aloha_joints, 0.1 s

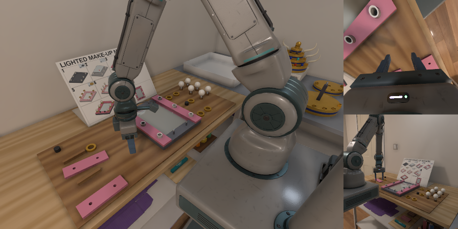R joints -1 34 25 128 -36 24 2, 417 152 78, 1 0 -100, -81 58 -1, 58. Torso joints 541. Base. Camera 19 410 534, 52 -62 -59, -77 -64 0
[-0.025, 0.591, 0.438, 2.241, -0.626, 0.420, 0.028, 0.53, 0.541, 0.000, 0.000, 0.000]

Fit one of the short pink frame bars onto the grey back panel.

[-0.126, 0.616, 0.491, 2.206, -0.654, 0.455, 0.015, 0.53, 0.540, 0.000, 0.000, 0.000]
